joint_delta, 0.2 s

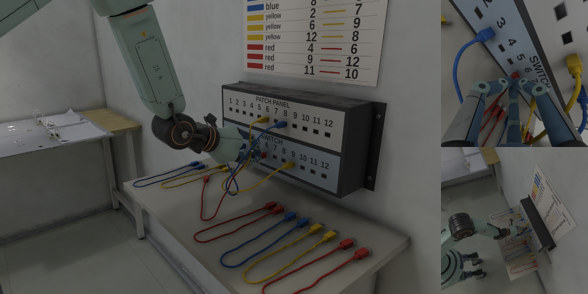R joints -5 41 113 7 -46 58, 646 36 120, 90 -1 -45, 21 -88 43, 0, tips 0 -11 146, 2 1 146, -10 4 146. Torso joints 284. Base. Camera 126 -531 414, 55 76 -34, 80 -59 -3

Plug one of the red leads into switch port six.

R501510470498515499501t500504498i495497496m509497496 B500500500
